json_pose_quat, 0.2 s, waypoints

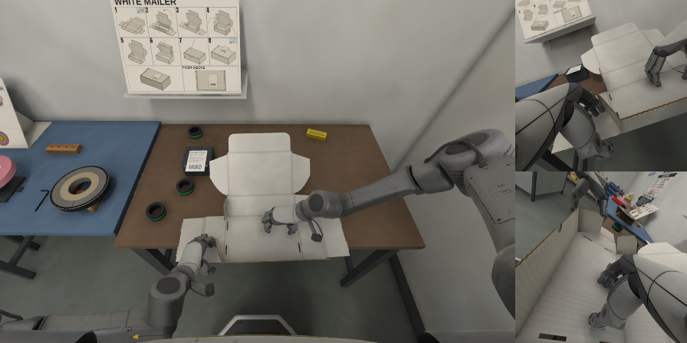R 461 -77 18, 1 1 -100, 23 97 1, 60, tips 12 13 134, 25 89 136, 7 89 135, -11 89 132. L 363 146 38, 20 -29 -94, -98 -14 -16, 59, tips 12 -13 134, 25 -88 135, 7 -88 135, -11 -89 131. Base. Head 0 52. Camera 124 1 780, 62 0 -78, 0 -100 0
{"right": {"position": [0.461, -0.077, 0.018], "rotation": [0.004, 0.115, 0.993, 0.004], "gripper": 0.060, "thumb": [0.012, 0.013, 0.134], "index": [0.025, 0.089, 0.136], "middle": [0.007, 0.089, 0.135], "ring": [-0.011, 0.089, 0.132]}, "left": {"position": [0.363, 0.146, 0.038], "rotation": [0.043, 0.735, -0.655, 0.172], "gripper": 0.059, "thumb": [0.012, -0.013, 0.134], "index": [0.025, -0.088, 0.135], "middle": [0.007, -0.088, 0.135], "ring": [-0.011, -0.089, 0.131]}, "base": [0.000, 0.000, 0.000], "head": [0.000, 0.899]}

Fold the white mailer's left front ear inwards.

{"right": {"position": [0.459, -0.078, 0.005], "rotation": [0.003, 0.113, 0.993, 0.011], "gripper": 0.045, "thumb": [0.013, 0.020, 0.133], "index": [0.025, 0.090, 0.135], "middle": [0.006, 0.089, 0.137]}, "left": {"position": [0.356, 0.077, 0.041], "rotation": [0.115, 0.717, -0.678, 0.111], "thumb": [0.012, -0.014, 0.134], "index": [0.025, -0.089, 0.135], "middle": [0.006, -0.088, 0.136]}, "head": [-0.001, 0.899]}
